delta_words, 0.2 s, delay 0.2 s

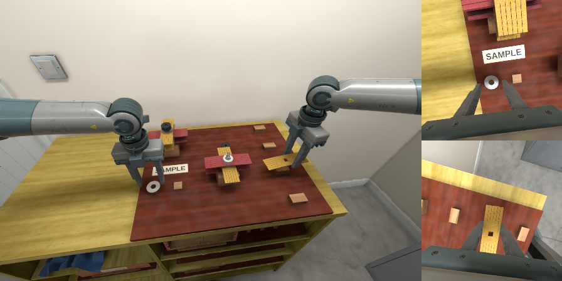R 290 469 418, 0 100 1, 25 1 -97, 48. L -200 491 337, 0 100 0, 99 0 13, 62. Base. Camera 558, 0 67 74, 100 0 0

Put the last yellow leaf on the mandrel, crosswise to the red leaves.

R left 57 up 62 near 2 ccw 20 close 1 L right 0 B500500500
